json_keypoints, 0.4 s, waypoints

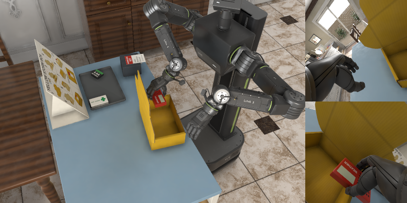R 472 35 955, 6 -3 -100, 97 -23 6, 53, tips 13 6 105, 17 71 105, 4 72 105, -11 72 102, -23 73 92. L 487 333 1013, 10 0 -99, -99 -9 -10, 36, tips 12 -15 105, 18 -64 105, 3 -63 105, -10 -64 102, -23 -66 92. Base. Camera 1040 877 2046, -36 -56 -74, -84 55 -1
{"right": {"points": [465.2, 38.1, 1074.8, 436.8, 43.5, 952.8, 507.4, 26.5, 957.3], "thumb": [12.7, 6.1, 104.7], "index": [17.0, 71.4, 105.4], "middle": [3.6, 71.6, 105.2], "ring": [-10.6, 71.8, 102.2], "little": [-23.2, 73.3, 92.3]}, "left": {"points": [474.2, 332.8, 1132.2, 459.1, 330.7, 1009.9, 514.5, 335.5, 1015.8], "thumb": [12.4, -15.0, 104.5], "index": [17.8, -63.7, 105.2], "middle": [3.5, -63.3, 105.4], "ring": [-10.2, -63.8, 102.0], "little": [-23.1, -65.7, 91.6]}, "base": [0.0, 0.0, 0.000]}

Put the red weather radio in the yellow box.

{"right": {"points": [505.1, 128.5, 1039.4, 484.3, 132.8, 917.8, 540.8, 121.1, 921.5], "thumb": [12.3, 29.1, 101.7], "index": [16.6, 59.4, 104.5], "middle": [3.3, 64.4, 104.3], "ring": [-10.4, 68.8, 102.1], "little": [-23.6, 74.4, 91.9]}, "left": {"points": [474.0, 333.0, 1132.2, 458.9, 330.9, 1009.9, 514.4, 335.6, 1015.8], "thumb": [12.3, -14.8, 104.7], "index": [17.8, -63.6, 105.5], "middle": [3.5, -62.5, 105.3], "ring": [-10.2, -63.7, 101.9], "little": [-22.6, -65.6, 91.8]}, "base": [0.0, -0.1, 0.000]}
